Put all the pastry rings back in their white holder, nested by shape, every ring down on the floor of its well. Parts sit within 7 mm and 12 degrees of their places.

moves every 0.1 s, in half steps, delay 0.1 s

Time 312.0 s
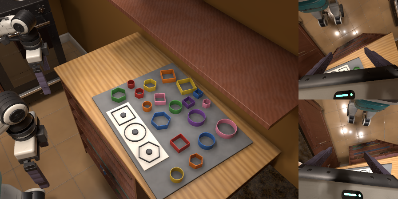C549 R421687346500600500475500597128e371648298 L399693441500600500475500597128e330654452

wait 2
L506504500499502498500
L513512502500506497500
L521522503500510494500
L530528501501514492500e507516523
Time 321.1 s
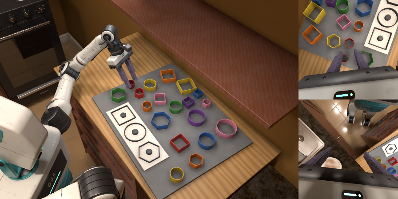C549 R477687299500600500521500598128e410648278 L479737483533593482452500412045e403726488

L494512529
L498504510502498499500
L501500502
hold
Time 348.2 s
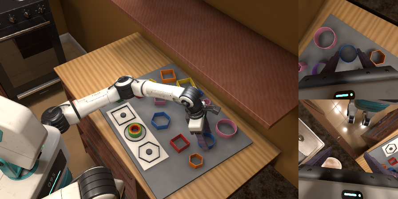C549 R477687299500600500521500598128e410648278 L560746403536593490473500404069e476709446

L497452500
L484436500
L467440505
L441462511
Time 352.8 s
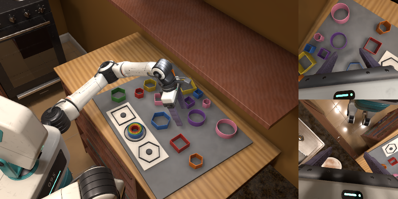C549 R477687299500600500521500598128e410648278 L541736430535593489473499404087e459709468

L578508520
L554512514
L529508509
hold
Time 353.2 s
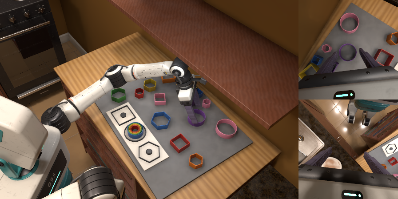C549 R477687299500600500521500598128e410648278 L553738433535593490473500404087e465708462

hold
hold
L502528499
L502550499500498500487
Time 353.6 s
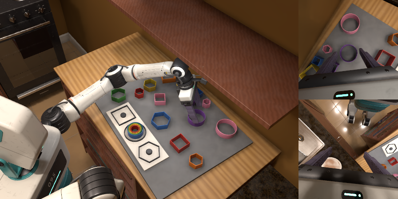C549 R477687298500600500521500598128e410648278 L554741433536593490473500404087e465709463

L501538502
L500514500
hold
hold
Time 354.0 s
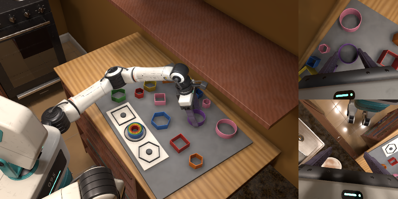C549 R477687299500600500521500598128e410648278 L554745434536593490474500403077e464711464

hold
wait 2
L500478500
L497454500
L486438496
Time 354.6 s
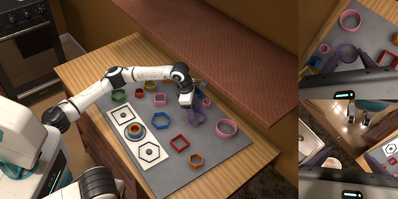C549 R477687299500600500521500598128e410648278 L554742434536593490474500403077e464711463

L471438491
L446460486
L425488480
L412500478
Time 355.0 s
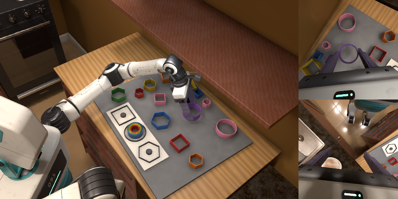C549 R477687299500600500521500598128e410648278 L542732431537593491474501403077e460708467

L408502476
L407502475
L406502473
L406500473
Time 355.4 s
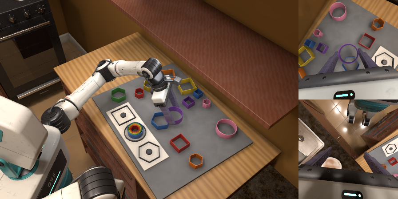C549 R477687299500600500521500598128e410648278 L524732426537592491474501403077e453710473

L405500476e461496523
L407500475
L407502475
L410502475500502503500
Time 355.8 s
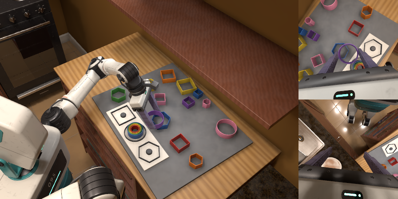C549 R477687299500600500521500598128e410648278 L504732421537592491474501403077e444710479

L417500477
L433504481
L451508486
L475506492
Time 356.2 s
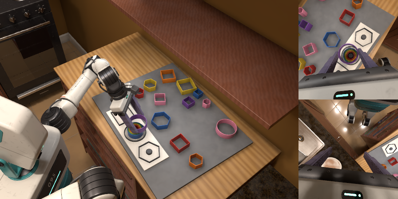C549 R477687299500600500521500598128e410648278 L486733416536593491473501404077e439711481

hold
hold
hold
L500508500
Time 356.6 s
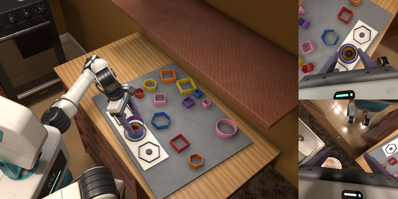C549 R477687299500600500521500598128e410648278 L486733416536593490473500404077e439711482

L500518500
L500524500
L500528500
L500534500
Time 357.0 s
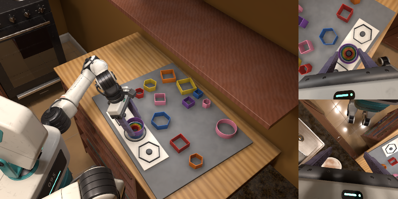C549 R477687299500600500521500598128e410648278 L486737416536593490473500404077e437712482

L500534500500500500510
L500522500500500500509
L500510500
hold
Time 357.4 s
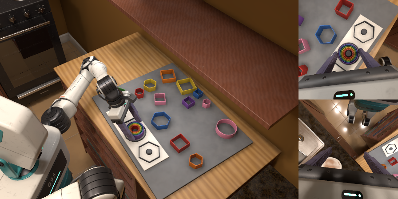C549 R477687299500600500521500598128e410648278 L486743416536593490473500404087e434714484

hold
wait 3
L500472500
L506450500500500500510
L523462499499498498500
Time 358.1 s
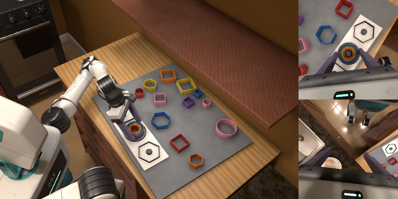C549 R477687299500600500521500598128e410648278 L486739416536593490473500404086e437712483

L544486502
L569498504500496497500
L589500502499494496500
L598500503500494494500e534490481
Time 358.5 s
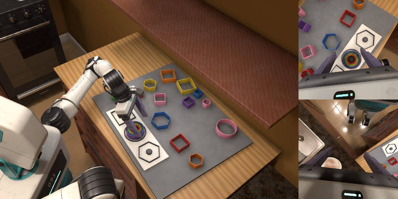C549 R477687299500600500521500598128e410648278 L495736416537592491475500403096e442712480

L600500503499494493500e534488478
L602500502499494493500e539494475
L603502503499494493500e542498472
L603500503499494493500
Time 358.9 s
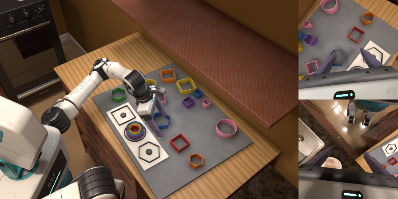C549 R477687299500600500521500598128e410648278 L520736417541591492480500402096e453710474

L600498503499494493500
L602500505501492492500
L603500503501492492500
L603500503499494493500
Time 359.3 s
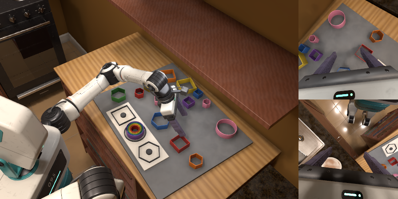C549 R477687299500600500521500598128e410648278 L542736417545589494485501401096e463709465

L603498503499494493500
L603498503499494493500
L602500502501494492500
L598500503501494492500
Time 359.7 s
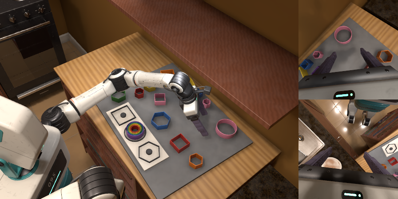C549 R477687299500600500521500598128e410648278 L565736418548588495489500401096e473707451

L592498503499494493500
L574504503499494493500
L554512501
L530508504
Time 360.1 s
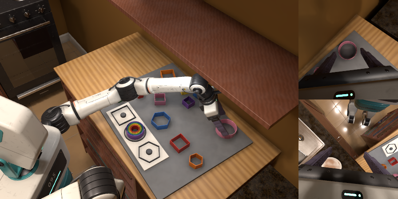C549 R477687298500600500521500598128e410648278 L581737418550586496493500400096e479705439

L511502501500498497500
hold
L500500500
L498504501
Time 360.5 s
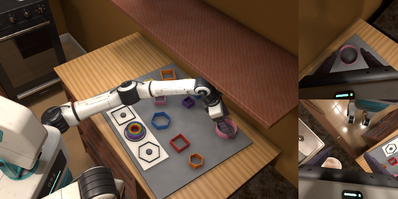C549 R477687299500600500521500598128e410648278 L585738418552585497494500400096e480705435

L498526501
L500546500500500500487
L500538500
L500516500
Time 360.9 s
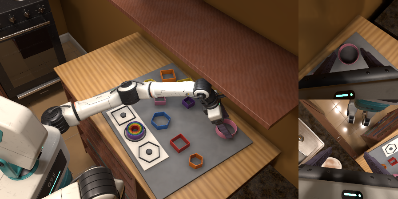C549 R477687299500600500521500598128e410648278 L584744419552585497494500400096e479709438

hold
hold
hold
hold
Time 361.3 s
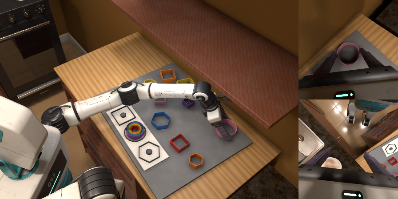C549 R477687299500600500521500598128e410648278 L584745419552585497494500400096e479709438

hold
hold
L500476500
L497452500
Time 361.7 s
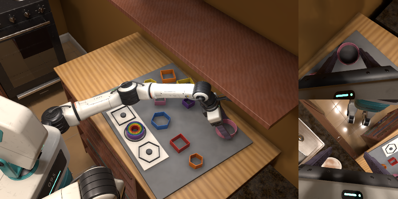C549 R477687299500600500521500598128e410648278 L584743419552585497494500400086e480708438

L483438499500504500500
L467440499500508500500
L441462498500510500500
L416490498500514500500
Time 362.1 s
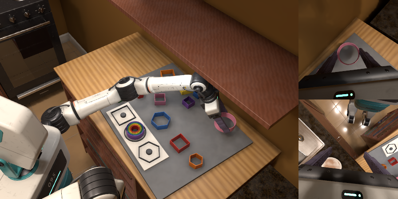C549 R477687299500600500521500598128e410648278 L579732418552585495490500400086e478704439

L402502500500518500500
L397502497498520501500e444518585
L395502495498520501500e441510575
L395502495500520503500
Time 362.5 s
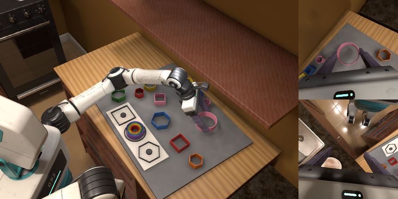C549 R477687299500600500522500598128e410648278 L555732418552585487475501403086e464708463

L395502495500520503500
L395502495500520503500
L394504496500518503500
L395502495500518503500
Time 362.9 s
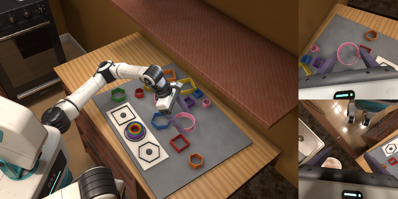C549 R477687299500600500521500598128e410648278 L532732417549585481462501408086e451712475

L395502495500520503500
L395502495500520503500
L395502495498520504500
L395500495497520503500
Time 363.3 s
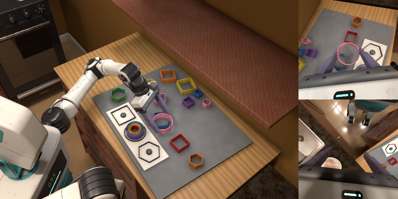C549 R477687299500600500521500598128e410648278 L512732416546585475451501413086e440713481

L400500497498520501500
L407500496500518503500
L427504495500514503500
L448508498500510503500
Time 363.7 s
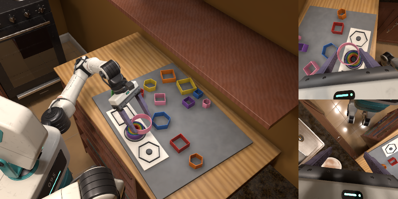C549 R477687299500600500521500598128e410648278 L491732416542585469439501420086e426716486

L473506499
L492502499
L499500498500502500500
L500500500500502500500
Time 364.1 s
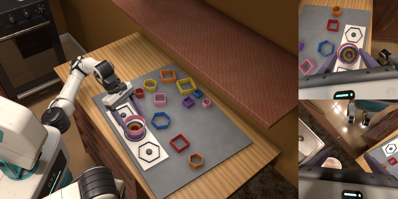C549 R477687299500600500521500598128e410648278 L485733415541585467437500422086e420717488

L500500500
hold
L500508500
L500518500
